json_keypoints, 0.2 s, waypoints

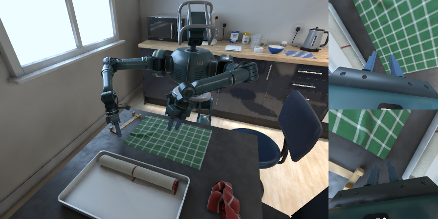R 534 -301 51, 24 30 -92, 75 55 37, 24. L 517 -3 146, 11 -24 -97, -68 69 -25, 36. Base. Camera 1214 147 705, -81 -23 -54, -27 96 0
{"right": {"points": [505.3, -336.9, 161.6, 517.7, -313.2, 42.6, 550.7, -289.0, 59.0]}, "left": {"points": [503.3, 25.4, 261.8, 497.4, 16.1, 139.1, 535.6, -22.3, 152.9]}, "base": [0.0, 0.0, 0.000]}

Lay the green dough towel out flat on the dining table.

{"right": {"points": [512.2, -328.0, 190.0, 515.2, -308.3, 69.7, 554.1, -291.2, 81.5]}, "left": {"points": [503.1, 25.2, 262.0, 497.3, 15.9, 139.3, 535.5, -22.5, 153.2]}}
